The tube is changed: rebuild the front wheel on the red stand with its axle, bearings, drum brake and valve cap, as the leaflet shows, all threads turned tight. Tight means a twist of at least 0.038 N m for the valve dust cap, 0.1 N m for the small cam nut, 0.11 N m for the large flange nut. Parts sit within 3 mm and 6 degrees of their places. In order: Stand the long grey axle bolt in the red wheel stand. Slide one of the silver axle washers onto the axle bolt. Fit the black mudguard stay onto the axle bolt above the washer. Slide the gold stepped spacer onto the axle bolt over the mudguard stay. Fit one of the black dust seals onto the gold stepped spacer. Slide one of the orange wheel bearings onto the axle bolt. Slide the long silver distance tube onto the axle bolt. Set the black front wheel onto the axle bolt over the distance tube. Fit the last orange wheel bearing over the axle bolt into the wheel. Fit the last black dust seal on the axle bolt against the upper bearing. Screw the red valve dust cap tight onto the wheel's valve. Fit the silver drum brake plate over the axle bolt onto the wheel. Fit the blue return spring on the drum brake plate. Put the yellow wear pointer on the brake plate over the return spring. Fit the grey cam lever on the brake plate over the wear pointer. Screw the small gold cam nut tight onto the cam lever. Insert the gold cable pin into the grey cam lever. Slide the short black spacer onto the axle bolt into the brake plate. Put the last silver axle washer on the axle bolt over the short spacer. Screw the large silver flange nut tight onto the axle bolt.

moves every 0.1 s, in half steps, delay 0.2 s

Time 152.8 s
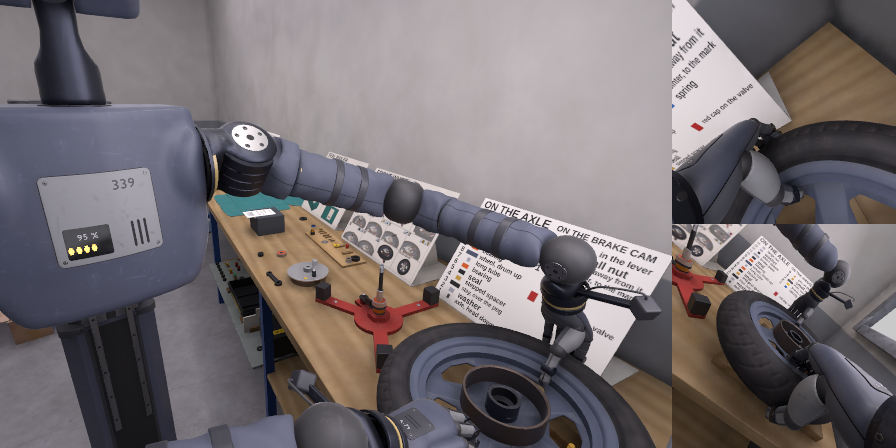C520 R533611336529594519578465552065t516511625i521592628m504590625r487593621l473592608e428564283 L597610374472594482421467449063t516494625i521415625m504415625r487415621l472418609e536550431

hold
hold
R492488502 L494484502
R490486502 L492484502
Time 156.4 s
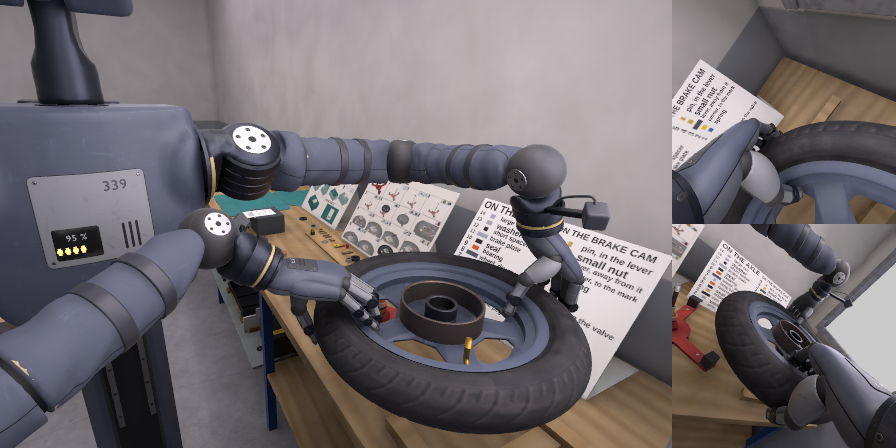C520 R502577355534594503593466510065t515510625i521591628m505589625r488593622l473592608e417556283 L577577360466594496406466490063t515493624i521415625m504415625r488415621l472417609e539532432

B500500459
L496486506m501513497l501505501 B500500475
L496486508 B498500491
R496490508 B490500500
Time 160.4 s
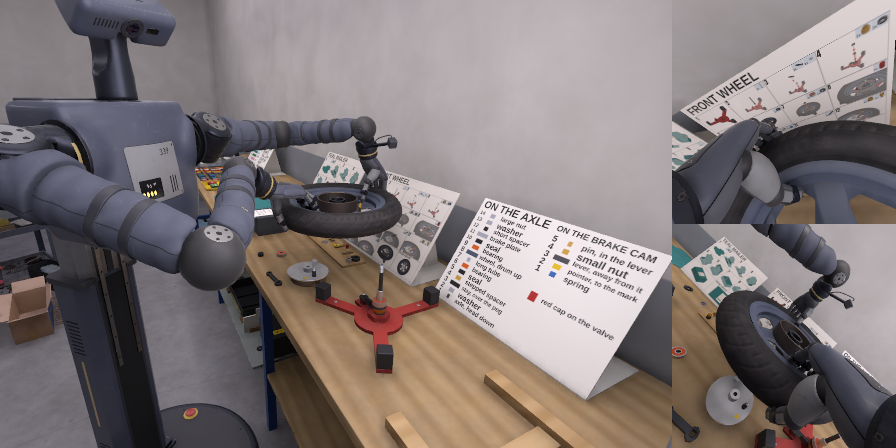C520 R475577478525594524566466567065t516510625i521592628m504589626r488593622l472591609e457556370 L530577529476594476433466433063t515493624i521415625m504415625r488415621l472418609e453531562

R496490496500502502500
R494490498
hold
hold
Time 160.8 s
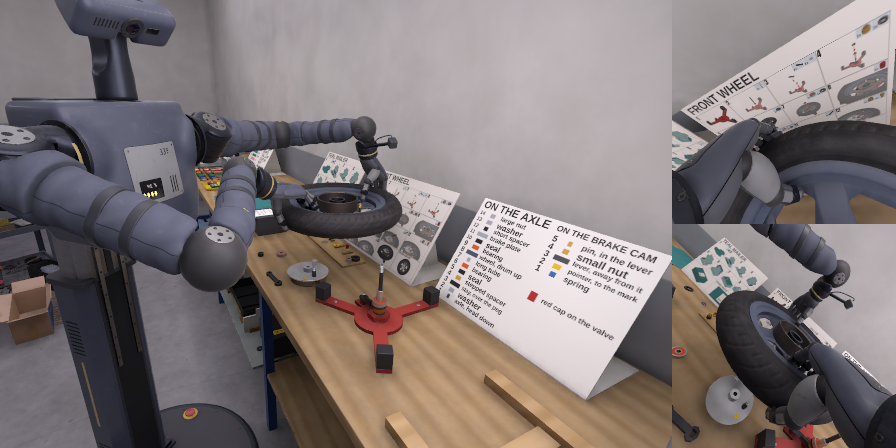C520 R476577477524594524566466567065t516510625i521592628m504589625r488593622l472591609e457556369 L530577528476594476433466434063t515493624i521415625m504415625r488415621l472418609e454532562

hold
R498490480 L504486478500502500500
R504490466500506500500 L514486458500504500500
R510490450500510500500 L524486436500506500500
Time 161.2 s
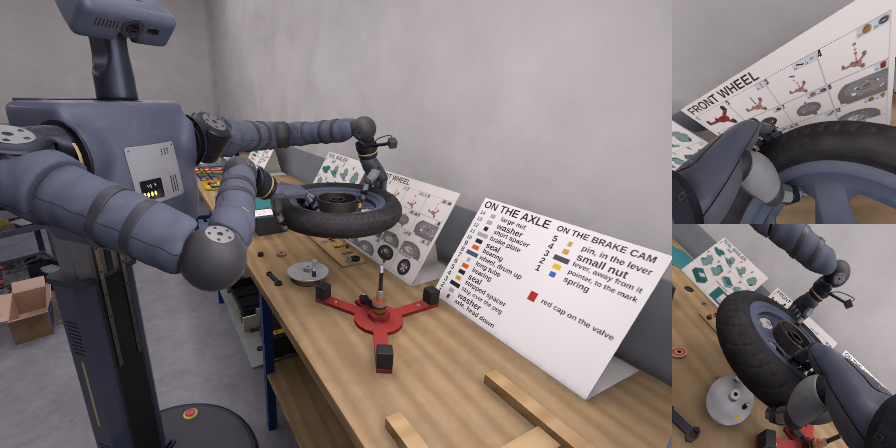C520 R476577477524594524566466567065t516510625i521592628m504589625r488593622l472591609e457556368 L531577528476594477433466434063t515493624i521415625m504415625r488415621l472418609e455532561

R514490440500510502500 L530486424500508500500
R516490434500512502500 L534486414500510500500
R516492432500512500500 L534486412500510500500
R514492432500512500500e484490444 L534488412498510498500
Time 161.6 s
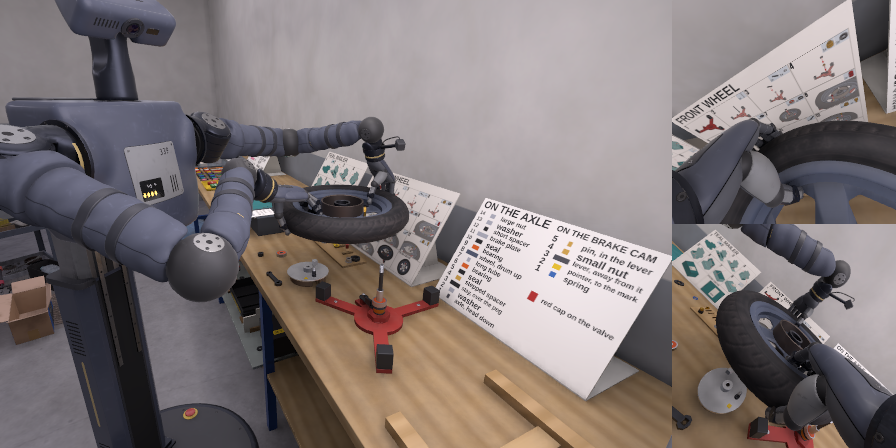C520 R479577467525594523570466563065t516510625i521592628m504589625r488593622l472591609e454557359 L537577514474594478430466437063t515493624i521415625m504415625r488415621l472418609e467540552

R516490432498512500500t501536492r499494500l500499500e484486444 L532488412498510498500
R516490432498512500500e480490448 L534486412500510500500
R516490432500512500500e476492448 L534486410500510500500
R516490434500512502500e476492450 L534486410498510498500
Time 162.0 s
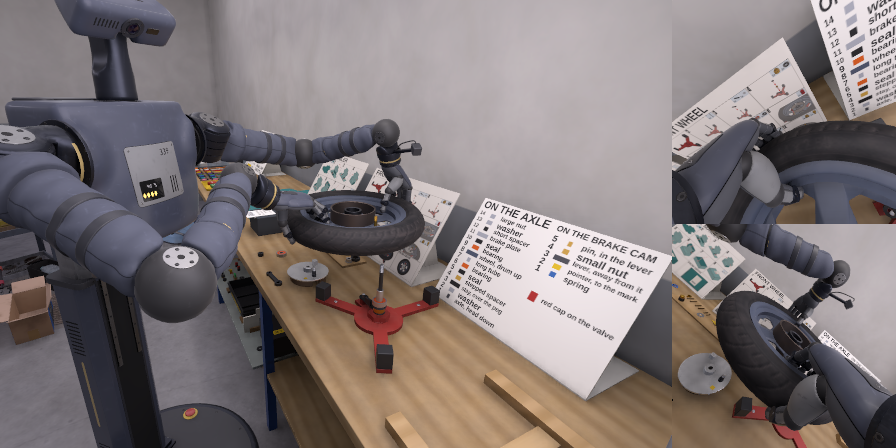C520 R484577452527594521574466557065t516510625i521592628m504589625r487592622l473591609e449556346 L545577495473594480425466443063t515494624i521415625m504415625r488415621l472418609e480545537

R516490434498514502500e478490452 L532486412498510498500
R516490436498514500500e476490454 L532488412498510500500
R516492436498512500500e474488456 L532490414498510500500
R516494442498510500500e476488462 L528492422498508498500
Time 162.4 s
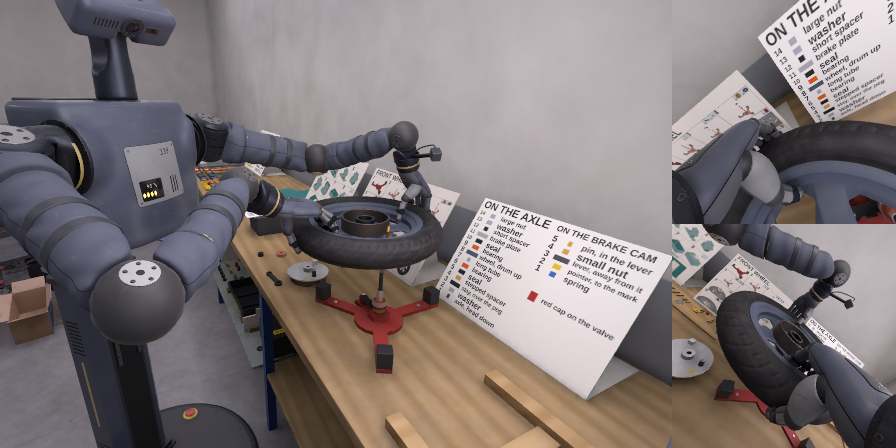C520 R489577438529594518579466551065t515510625i520592628m504589625r487593622l472591608e443555336 L554577475471594482420466450063t515494624i521415625m504415625r488415621l472418609e490546521

R512496450496510500500e482488470 L522496434498506498500
R508496464496508500500e488488478 L516494452496506500500
R502494478498506500500e492492486 L510492468
R498492490e496496494 L502490486
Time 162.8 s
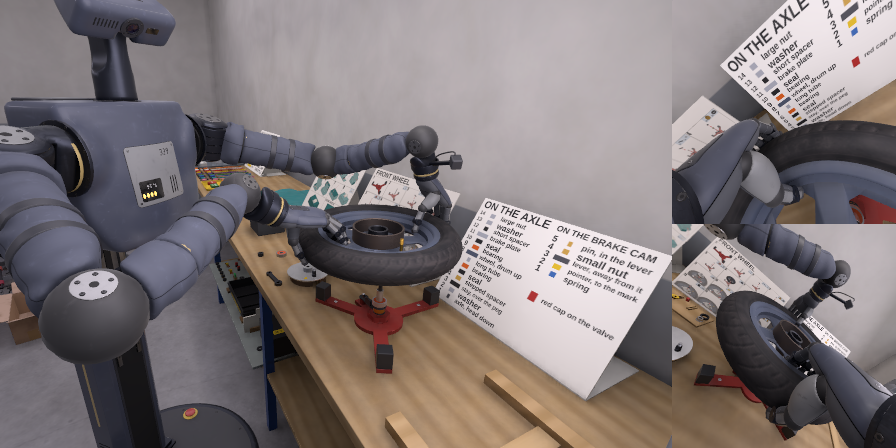C520 R494579425530594515582467546065t515510625i520592628m504589625r487593622l472591608e439553329 L561579458470594483417465456063t516494625i521415625m504415625r488415621l472418609e495545507

Re500498498
L494486502
hold
hold
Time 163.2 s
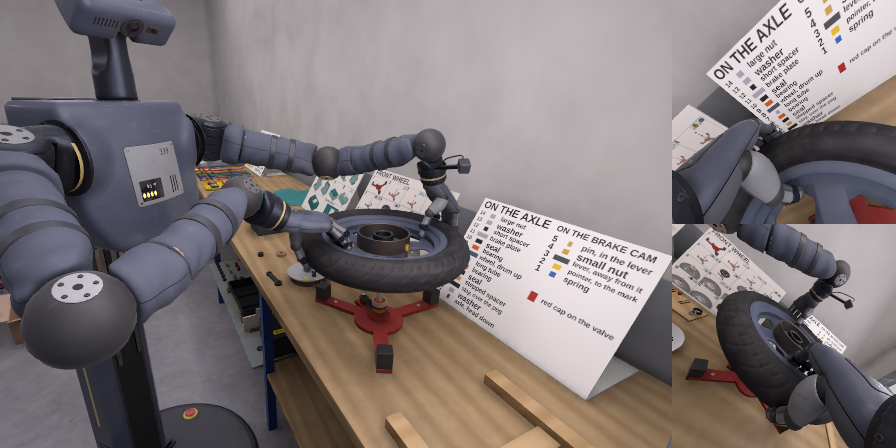C520 R495579424530594514583467545065t515510625i520592628m504589625r487593622l472591608e438553328 L562580456470594483417465456063t515494624i521415625m504415625r488415621l472418609e495544505

Lt500465494l501505501
hold
R494490500 L494488502
Ri501494501r500494500
Lr500506500l501504500
hold
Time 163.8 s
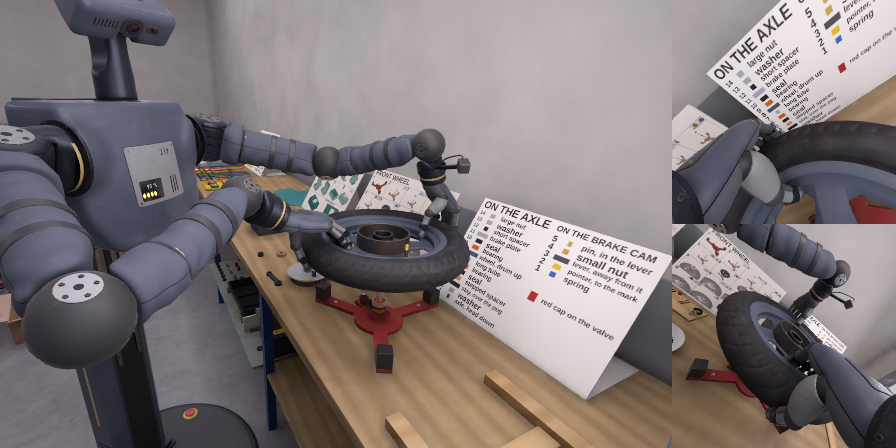C520 R495579424530594514583467545065t515510625i520592628m504589625r487593622l472591608e438553328 L562580456470594483417465457063t515494624i521415625m504415625r488415621l473418609e495545505

hold
R492502502500504500500 L496496500500502500500
R492512504 L498508500
R494518502 L498514500
R494518500e496510500 L496512502
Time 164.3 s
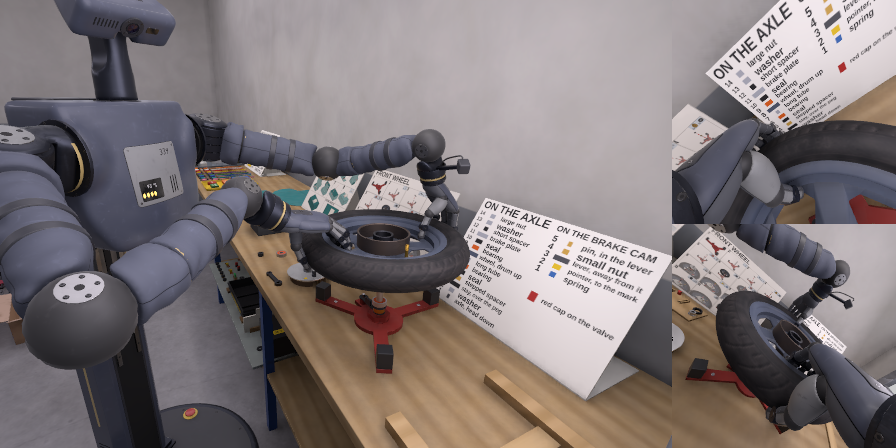C520 R495581424530594514583467544065t515510625i521593628m504589625r487593622l473591608e438555329 L562582456469594483416465457063t516494624i521415625m504415625r488415621l473418609e495546505

R492518500e496510500 L494512502
R492518500e494514500 L494514500
R494524498e492516500 L496520500
R494532498e490518500 L496530500
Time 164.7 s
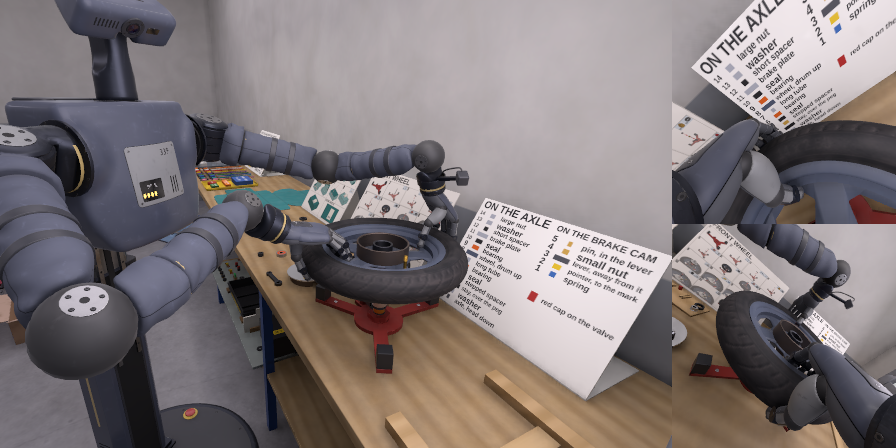C520 R495587425530594514583467544065t515510625i521593628m504589625r487593622l473591608e436559329 L563587456470594483416465458063t516494624i521415625m504415625r488415621l473418609e494548505

R494536500e488524502 L496534500
R492536500e488522502 L494532502
R492526500e492514502 L494522502
R494516500e496510502 L496512502
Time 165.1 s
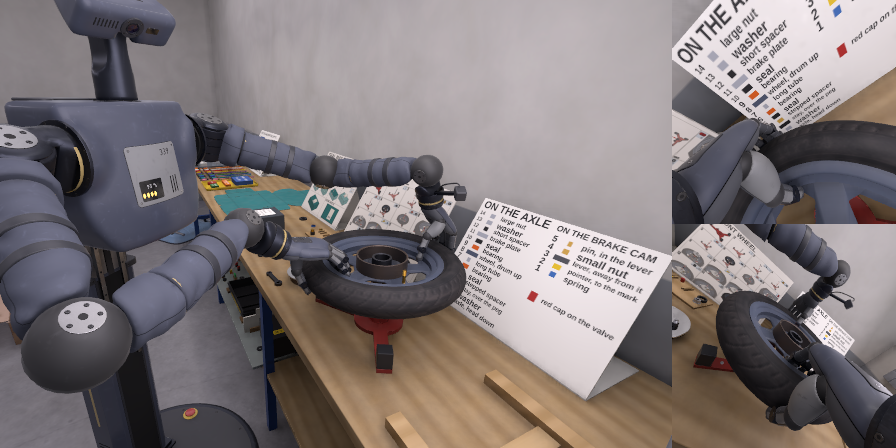C520 R495596424530594514583467544065t515510625i521593628m504589625r487593622l473591608e433564330 L563597456469594483416465458063t516494624i521415625m504415625r488415621l473418609e493552505

R494508500e498506500 L496502500
R492502500e498504500 L496500500
R494500498e498502500 L496498500
R494502500e500502500 L494498502
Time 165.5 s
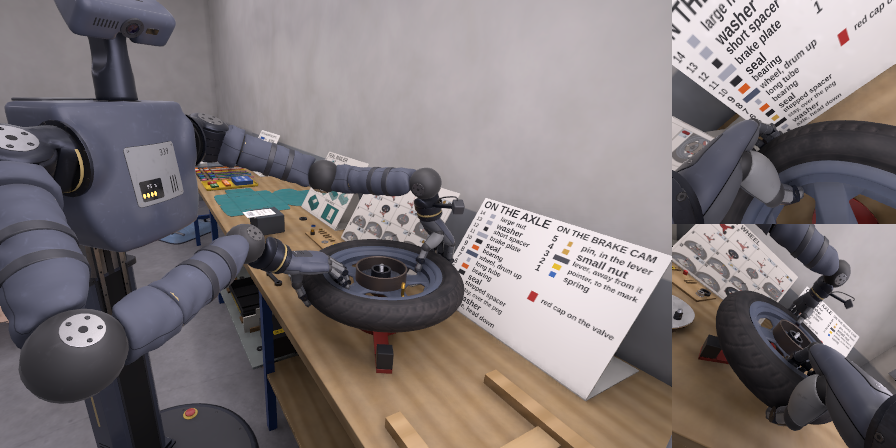C520 R495602424530594514583467544065t515510625i521593628m504589625r487593622l473591608e432566330 L563602456470594483416465457063t516494624i521415625m504415625r488415621l473418609e492554505

R494502500e498504500 L494498502l500505501
R494502500e498504500 L496498502
R494502498e498502500 L496498500
R492502500e500502500 L496498500
